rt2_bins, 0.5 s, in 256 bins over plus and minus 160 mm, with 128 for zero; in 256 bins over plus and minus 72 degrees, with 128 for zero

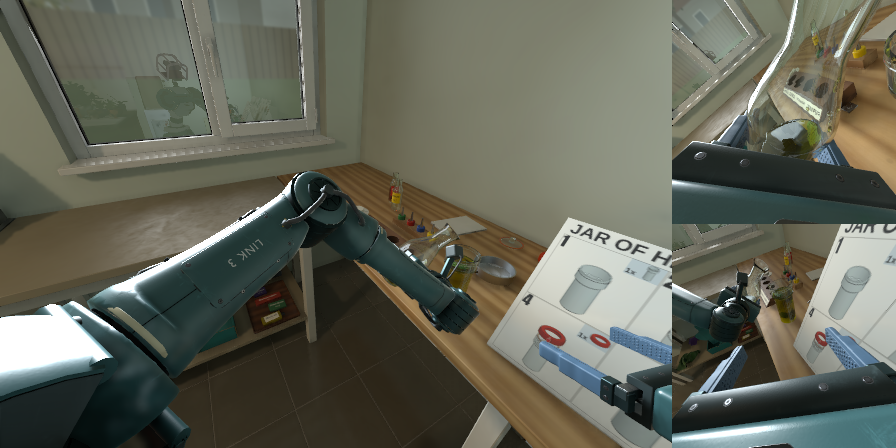R 468 -143 182, 69 60 -40, 66 -75 0, 110. L 622 159 111, 73 65 -21, 33 -60 -73, 73. Base. Head 30 30. Camera 108 45 498, 75 43 -50, 50 -87 0

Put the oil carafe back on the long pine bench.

0 128 128 128 128 128 128 0 126 132 147 156 144 131 109 128 128 128 128 128
